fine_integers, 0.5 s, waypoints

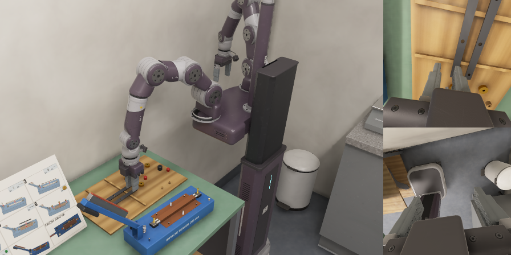R 304 -278 252, 0 0 -100, 0 -100 0, 94. L 145 543 74, -2 -1 -100, 100 0 -2, 24. Base. Camera -810 1409 1127, 52 -68 -51, -77 -63 5
30407,-27835,25244,31412,4,-20,9400,14466,54277,7447,-22191,-22150,242,2352,0,0,0

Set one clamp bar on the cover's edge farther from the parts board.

30335,-27846,25257,31423,2,-16,9400,16750,54805,6911,-22225,-22193,102,2352,12,1,-4
